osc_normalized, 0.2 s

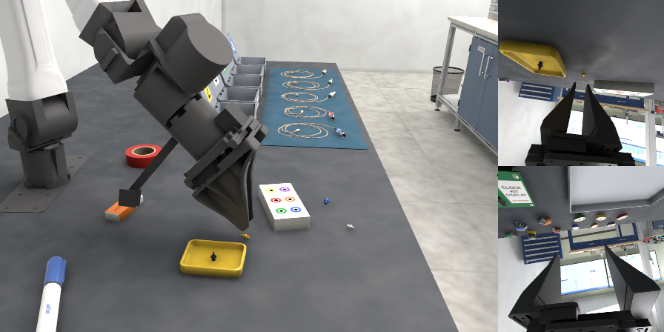R 290 -328 126, 79 17 -59, -22 98 0, 75. L 368 147 30, 70 -16 -69, 23 97 1, 18. Camera 378 -357 327, -1 91 -41, 100 1 2

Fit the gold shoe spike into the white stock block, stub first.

[0.000, 0.000, 0.000, 0.000, 0.000, 0.000, -1.00, 0.004, 0.004, -0.023, 0.000, 0.002, 0.007, 0.53]
